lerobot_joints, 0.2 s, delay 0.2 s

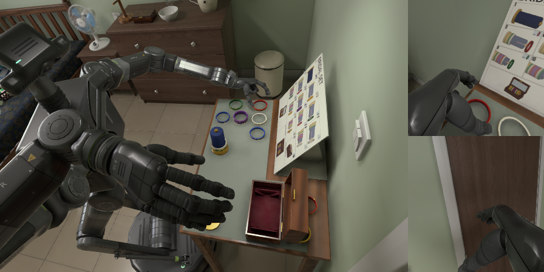R joints 16 123 26 130 64 -79 128, 397 -361 593, 83 1 -56, 30 -85 43, 96, tips 15 -12 123, 21 106 124, 4 106 125, -13 107 122, -28 104 102. L joints 52 54 -74 71 41 -11 90, 627 343 50, 41 -57 -71, -86 -50 -9, 84, tips 15 3 125, 24 -96 126, 6 -96 125, -10 -40 66, -22 -39 60. Torso joints 335. Camera 430 -557 915, -8 64 -76, 98 -9 -18
{"right_j1.pos": 15.6, "right_j2.pos": 123.1, "right_j3.pos": 26.3, "right_j4.pos": 130.4, "right_j5.pos": 63.9, "right_j6.pos": -79.3, "right_j7.pos": 127.8, "right_grip.pos": 100, "right_thumb_x.pos": 14.9, "right_thumb_y.pos": -12.0, "right_thumb_z.pos": 123.1, "right_index_x.pos": 21.1, "right_index_y.pos": 105.6, "right_index_z.pos": 124.2, "right_middle_x.pos": 3.9, "right_middle_y.pos": 106.3, "right_middle_z.pos": 125.3, "right_ring_x.pos": -12.6, "right_ring_y.pos": 106.7, "right_ring_z.pos": 121.6, "right_little_x.pos": -28.2, "right_little_y.pos": 104.3, "right_little_z.pos": 102.2, "left_j1.pos": 52.1, "left_j2.pos": 53.8, "left_j3.pos": -73.7, "left_j4.pos": 71.0, "left_j5.pos": 41.4, "left_j6.pos": -11.0, "left_j7.pos": 89.8, "left_grip.pos": 88, "left_thumb_x.pos": 14.8, "left_thumb_y.pos": 3.0, "left_thumb_z.pos": 124.5, "left_index_x.pos": 24.0, "left_index_y.pos": -96.3, "left_index_z.pos": 125.6, "left_middle_x.pos": 6.4, "left_middle_y.pos": -95.9, "left_middle_z.pos": 125.4, "left_ring_x.pos": -9.5, "left_ring_y.pos": -40.1, "left_ring_z.pos": 65.7, "left_little_x.pos": -21.7, "left_little_y.pos": -38.6, "left_little_z.pos": 59.5, "t1.pos": 335.5}

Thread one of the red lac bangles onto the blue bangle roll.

{"right_j1.pos": 15.6, "right_j2.pos": 123.1, "right_j3.pos": 26.3, "right_j4.pos": 130.4, "right_j5.pos": 63.9, "right_j6.pos": -79.3, "right_j7.pos": 127.8, "right_grip.pos": 100, "right_thumb_x.pos": 14.9, "right_thumb_y.pos": -12.0, "right_thumb_z.pos": 123.1, "right_index_x.pos": 21.1, "right_index_y.pos": 105.6, "right_index_z.pos": 124.3, "right_middle_x.pos": 3.9, "right_middle_y.pos": 106.3, "right_middle_z.pos": 125.3, "right_ring_x.pos": -12.6, "right_ring_y.pos": 106.7, "right_ring_z.pos": 121.6, "right_little_x.pos": -28.2, "right_little_y.pos": 104.3, "right_little_z.pos": 102.2, "left_j1.pos": 50.9, "left_j2.pos": 52.9, "left_j3.pos": -72.9, "left_j4.pos": 70.0, "left_j5.pos": 40.5, "left_j6.pos": -10.4, "left_j7.pos": 89.9, "left_grip.pos": 88, "left_thumb_x.pos": 14.6, "left_thumb_y.pos": 3.0, "left_thumb_z.pos": 124.5, "left_index_x.pos": 23.9, "left_index_y.pos": -95.9, "left_index_z.pos": 125.5, "left_middle_x.pos": 6.4, "left_middle_y.pos": -96.1, "left_middle_z.pos": 125.4, "left_ring_x.pos": -9.5, "left_ring_y.pos": -40.1, "left_ring_z.pos": 65.8, "left_little_x.pos": -21.6, "left_little_y.pos": -38.6, "left_little_z.pos": 59.5, "t1.pos": 335.4}
